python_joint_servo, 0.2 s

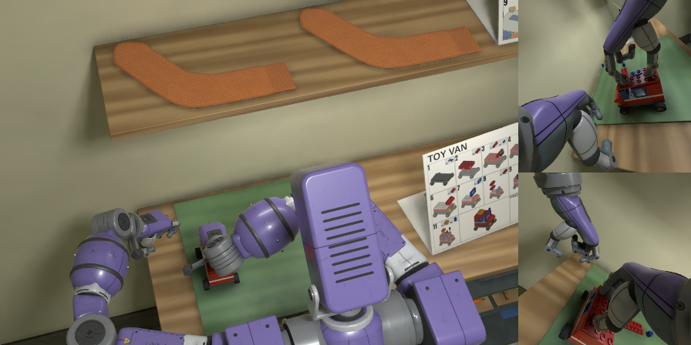R joints 132 -14 -100 93 60 -91 111, 447 201 912, 8 0 -100, 100 -3 8, 41, tips 15 19 124, 24 74 126, 6 75 126, -10 40 67. L joints 124 73 -97 93 117 -58 -49, 517 313 892, 0 0 -100, -50 87 0, 25, tips 16 -19 107, 17 -75 107, 6 -43 74, -10 -40 65. Torso joints 347. Base. Camera -371 313 2361, 57 -16 -81, -28 -96 0
right.servo_j([2.302, -0.241, -1.745, 1.626, 1.039, -1.592, 1.935])
right.gripper.move(0.041)
right.move_thumb(0.015, 0.019, 0.124)
right.move_index(0.024, 0.074, 0.126)
right.move_middle(0.006, 0.075, 0.126)
right.move_ring(-0.010, 0.040, 0.067)
left.servo_j([2.167, 1.276, -1.689, 1.629, 2.048, -1.018, -0.852])
left.gripper.move(0.025)
left.move_thumb(0.016, -0.019, 0.107)
left.move_index(0.017, -0.075, 0.107)
left.move_middle(0.006, -0.043, 0.074)
left.move_ring(-0.010, -0.040, 0.065)
torso.move(0.347)
base.move(0.000, 0.000, 0.000)

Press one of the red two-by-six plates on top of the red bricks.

right.servo_j([2.252, -0.241, -1.744, 1.618, 0.995, -1.603, 1.925])
left.servo_j([2.164, 1.273, -1.690, 1.622, 2.051, -1.018, -0.857])
